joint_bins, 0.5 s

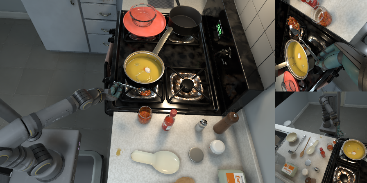R joints -45 -15 -1 122 4 22 141, 385 325 1050, 42 90 -10, 36 -27 -89, 0, tips 13 34 104, 20 46 106, 6 45 105. Torso joints 432. Camera 439 -152 1833, 4 49 -87, 100 2 5

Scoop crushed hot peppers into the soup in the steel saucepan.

118 166 139 79 136 140 124 0 128 128 128 128 128 128 128 128 128 128
